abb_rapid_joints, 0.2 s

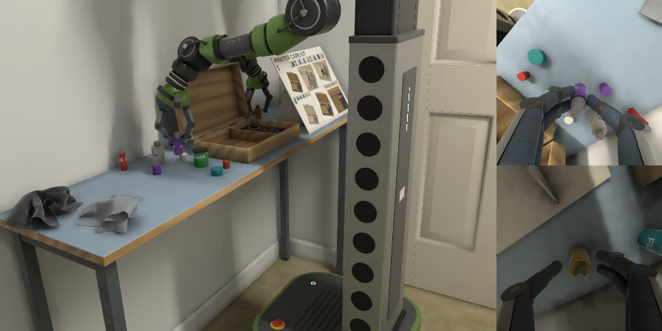R joints 5 14 54 -37 -86 -61, 483 -320 46, 0 1 -100, 43 90 1, 50, tips 0 -34 146, 12 33 147, -12 33 147. L joints 4 -20 100 -32 -53 -125, 369 287 102, 0 0 -100, 71 71 0, 15, tips 0 18 145, 12 -14 147, -12 -15 147. Torso joints 845. Base. Camera -477 1200 443, 53 -78 -33, -84 -54 -4
T_ROB_R: MoveAbsJ [4.8,14.3,53.9,-36.8,-85.6,-60.7], vmax, fine, tool0;
T_ROB_R: g_MoveTo 50.0;
T_ROB_R: Set_thumb [0.0,-34.1,145.7];
T_ROB_R: Set_index [11.5,33.0,146.7];
T_ROB_R: Set_middle [-11.5,33.0,146.7];
T_ROB_L: MoveAbsJ [3.8,-20.0,100.2,-32.2,-52.6,-125.2], vmax, fine, tool0;
T_ROB_L: g_MoveTo 15.4;
T_ROB_L: Set_thumb [0.0,18.0,145.2];
T_ROB_L: Set_index [11.5,-14.3,146.8];
T_ROB_L: Set_middle [-11.5,-14.6,146.8];
Set_torso [844.9];
Set_base [0.0,0.0,0.0];

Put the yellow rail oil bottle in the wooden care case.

T_ROB_R: MoveAbsJ [4.8,14.3,53.9,-36.8,-85.5,-60.7], vmax, fine, tool0;
T_ROB_R: g_MoveTo 50.4;
T_ROB_R: Set_thumb [0.0,-34.4,145.8];
T_ROB_R: Set_index [11.5,33.3,147.0];
T_ROB_R: Set_middle [-11.5,33.3,147.0];
T_ROB_L: MoveAbsJ [-7.3,-21.2,103.9,-35.5,-60.5,-116.5], vmax, fine, tool0;
T_ROB_L: g_MoveTo 0.4;
T_ROB_L: Set_thumb [0.0,4.7,140.1];
T_ROB_L: Set_index [11.5,-3.3,142.8];
T_ROB_L: Set_middle [-11.5,-3.6,142.8];
Set_base [-0.1,-0.1,0.0];
